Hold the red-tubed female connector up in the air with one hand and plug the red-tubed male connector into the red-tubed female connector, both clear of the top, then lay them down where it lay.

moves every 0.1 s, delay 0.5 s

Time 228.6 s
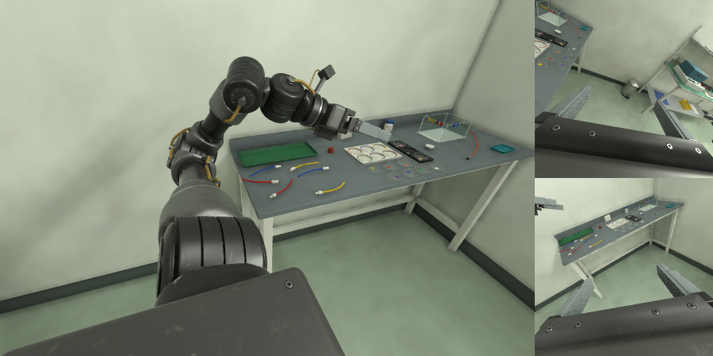C535 R599573269516541590599497483110e621566160 L558558372593537506517472405110e453576377

hold
L497504502500499501500
L491511506501498502500
L483521512501496504500e488513493
L476532517501494506500e475514487
L471538521501493507500e469514483
L469540522502493507500e467511480
R500500499 L468541523502492508500e464509478
L468541523502492508460e471510479
L468540523502492508460e477515480
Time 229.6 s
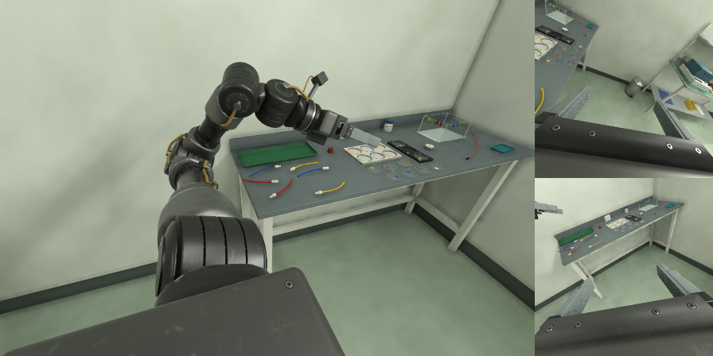C535 R599573269516541590599497484110e621566160 L554564376591540510521474406110e451579376

L469540523502492508460e477511480
L469541523502492508460e476506479
L468541522502492508460e478508479
L467540522502492508463
L468540522501492507500
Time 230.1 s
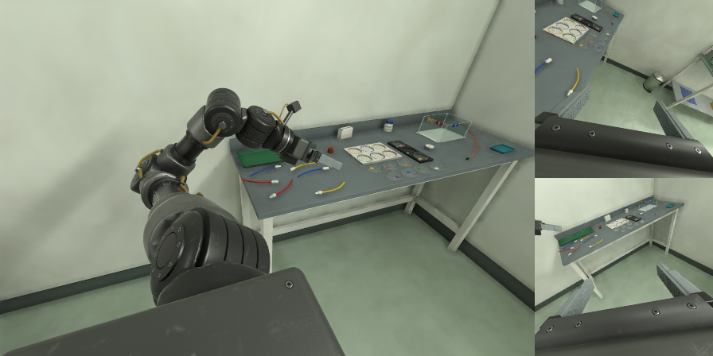C535 R599573269516541590599497484110e621566160 L538585387583551523537481409105e435585366

L469542522501492507500
L470542521502492508500e494520482
L472540519502492508500e497520484
L477538515502493507500e497518485
L485532510501495505500
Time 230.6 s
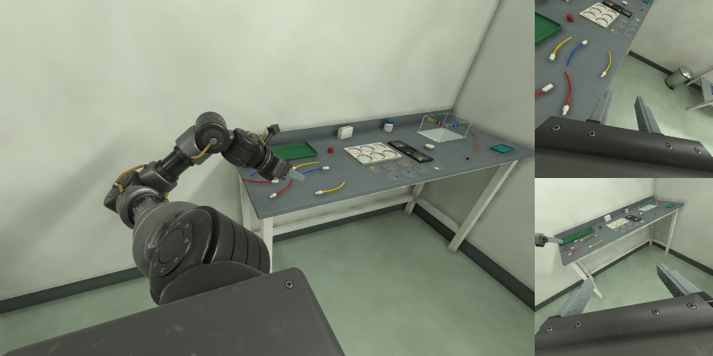C535 R599573269516541590599497484110e621565160 L521605399571561535551490415033e424591355

L493523505501497502500
L498514501
hold
hold
hold
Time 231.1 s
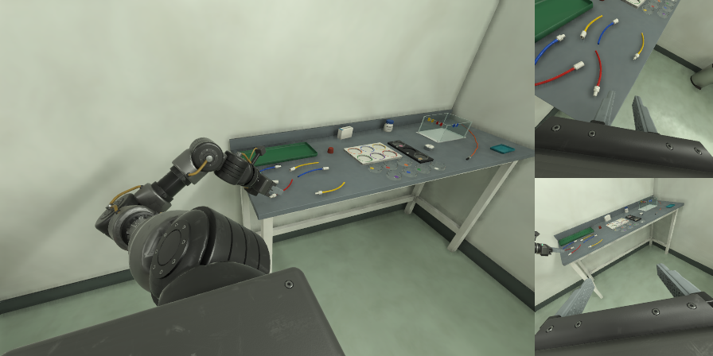C535 R599574269516541590599497484110e621566160 L508626408558568545562499422032e421601346

hold
hold
hold
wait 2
L500503507499500502500
L499506515497500504500
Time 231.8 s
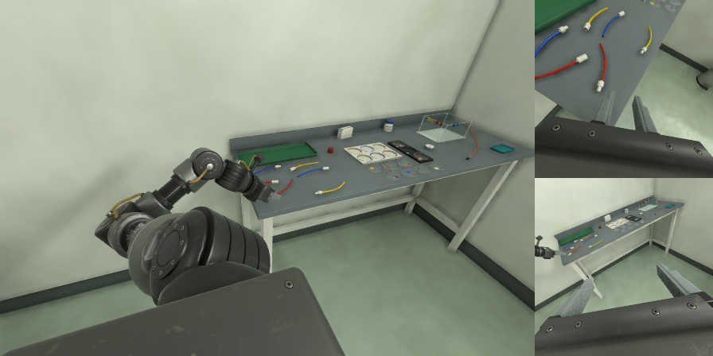C535 R599574269516541590599497484110e621566160 L507631409557568546563500423032e421604343

L499510525495500506500
L498513532494500508500
L498515532494500508500
L499516527495500507500
L499515517496500505500
L499513508498500503500
L499508502
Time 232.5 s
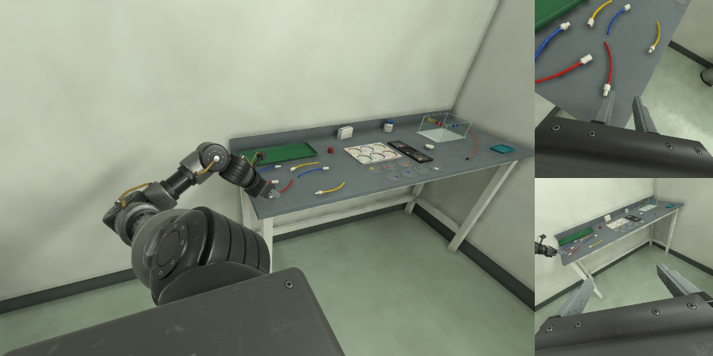C535 R599574269516541590599497484110e621566160 L506634416553574543563500423032e423601349

L499503500500500501500
hold
hold
hold
hold
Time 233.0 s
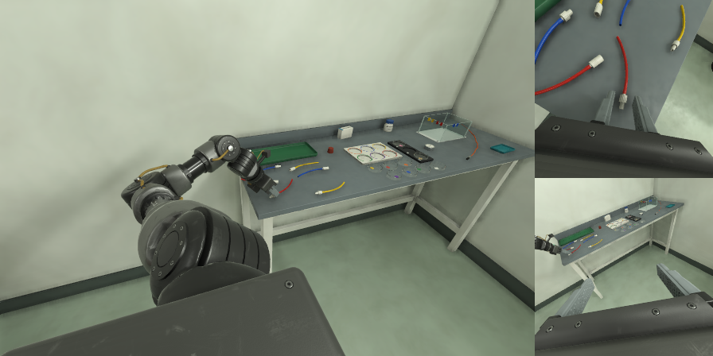C535 R599574269516541590599497484110e621566160 L506642426546581537563500422032e430594359

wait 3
L502504501
L503508501
L503508501500499499500
L501506500
L500504500
hold
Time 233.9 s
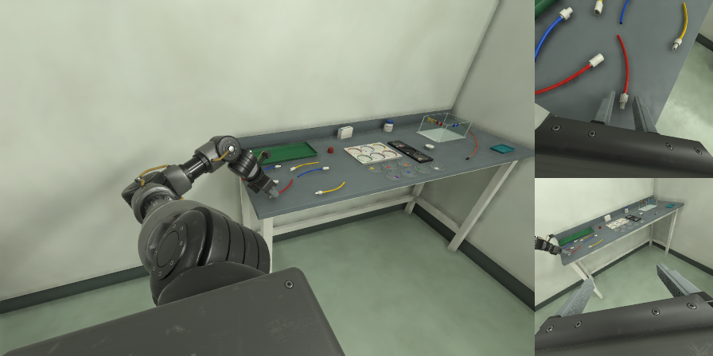C535 R599574269516541590599497484110e621566160 L506642426545581537563500422032e431594359

hold
L500500500500500500468
hold
hold
hold
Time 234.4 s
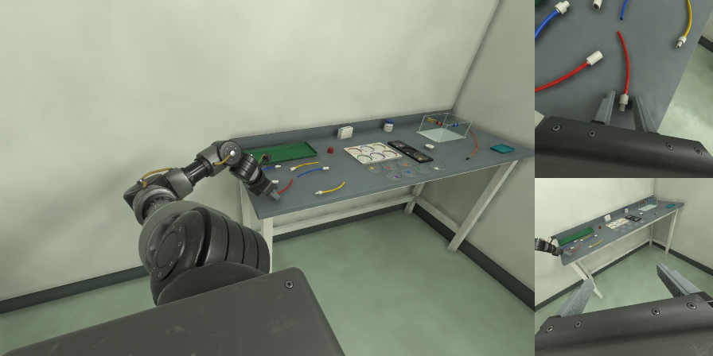C535 R599573269516541590599497484110e621566160 L507646426546581537564499423032e431595359

hold
hold
hold
hold
R498502502499498497500 L501489499500501500500
R497504505497496494500 L502478496500502500500
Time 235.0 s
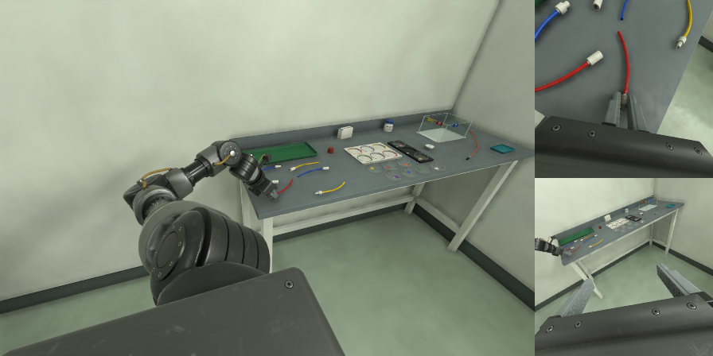C535 R599574269516541590599497484110e621566160 L506646426546581537564499423013e431595359

R495506509495494491500 L510471485498506500500
R494508511494492488500 L518471472496510500500
R493509513493491487500 L525475461495513499500
R493509513493490487500 L528481455495515499500e503488507
R492509512493490486500 L530485452496515498500e502485507
R492509512493489486500 L530488450495515498500e503487507
R493509512493489487500 L530490450495515497500
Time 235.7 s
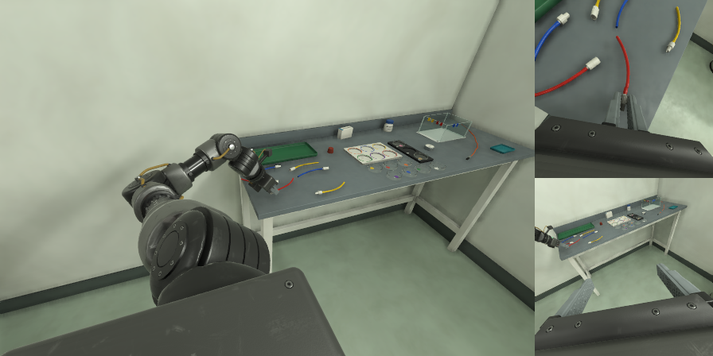C535 R598575271515543589599489489110e621565163 L508638424547581535561499421013e431592360

R493509513494489487500 L531491450495515497500
R492510513494489487500 L531491450496515497500
R492510513494488487500 L531490450496515496500
R493509512494488488500 L530490450495515495500
R493509512494488488460 L530490450495515495500e514490511
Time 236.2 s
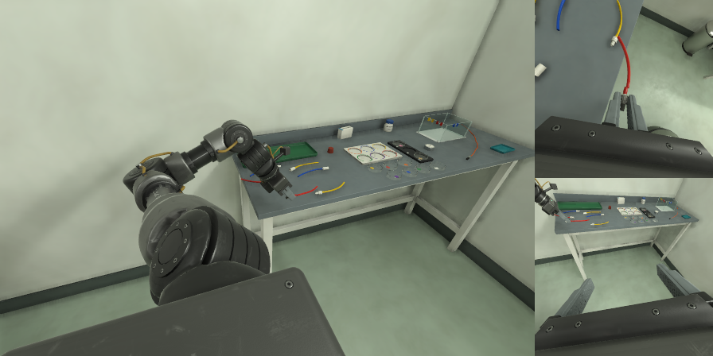C535 R594580278511551585593465509110e621563172 L522629402555582517540492409013e432586364

R493510512494488487460 L531490449496514495500
R494510513495488487460 L531491449496514495500
R494510512495487488460 L531490450496514494500
R494510512495487489460 L530489450496514494500
R494510512495487489460 L530489450496514493500
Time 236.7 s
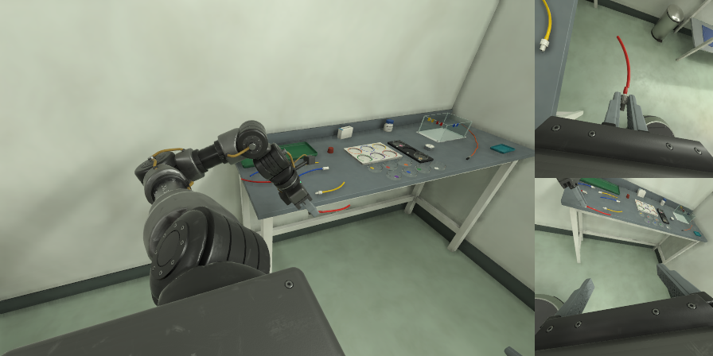C535 R590585284506558581579447532110e620562181 L537624377561579496515484403013e438584368

R494511512495487488463 L529489450496514493500
R495512512495486488500 L529489450496514492500
R496511512496486489500 L530488450496513492500
R497512511496486490500 L529489451496513492500e548456511
R497512511496486490500 L529489451496512492500e554460507
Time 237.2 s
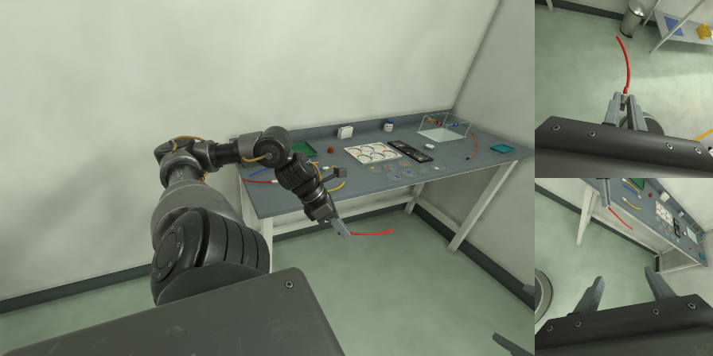C535 R587590291502565576556436553063e618560189 L553619352564573476490477403013e448576375

R497513511496488491500 L526490456496511492500e552467503
R497513512497490492500 L522491463497509493500e549472499
R498513512499494495500 L515493474498506494500e535478498
R499512511 L510496483498504496500e525487497
R499508506 L505497491
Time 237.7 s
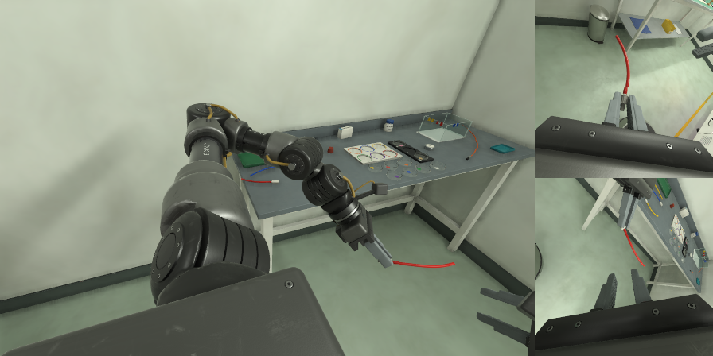C535 R584596297498571571528433568026e616560197 L568614327564563457464475410013e468556382

R499503502 L502499497500501499500
R500500500500500500500
hold
hold
R500500500
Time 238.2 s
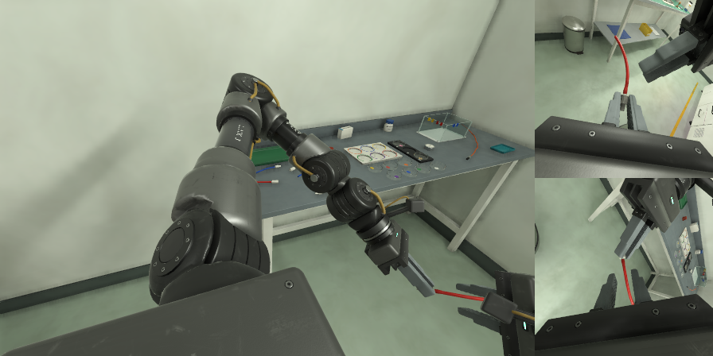C535 R583603303496574567510433574026e614561203 L578610310564554445450475417013e489543383

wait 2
R498504503500500500492
R497509506
R497512509
R499511510500500501500
R499509508
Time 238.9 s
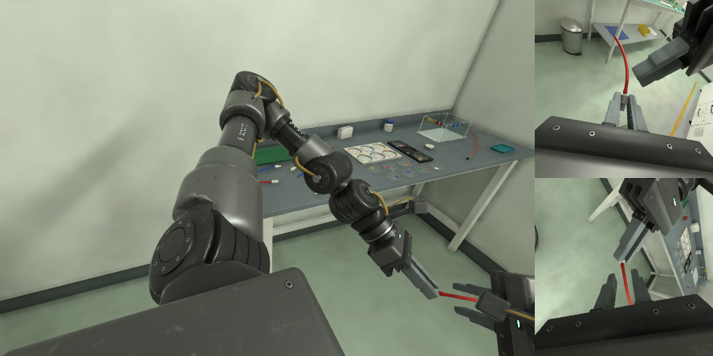C535 R583603304496574567510433574026e613562204 L578610310564554445449476418013e490543382

R499507506
hold
hold
hold
R500500500500500500482
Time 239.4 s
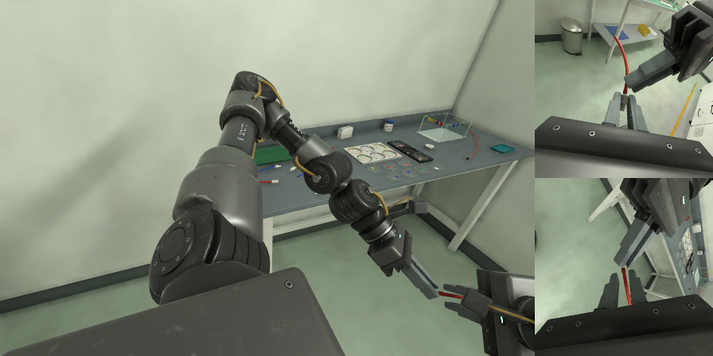C535 R582607307495574567510434574018e612565206 L578610310564554445449476418013e490543382

hold
hold
R500500499
hold
R500500499
hold
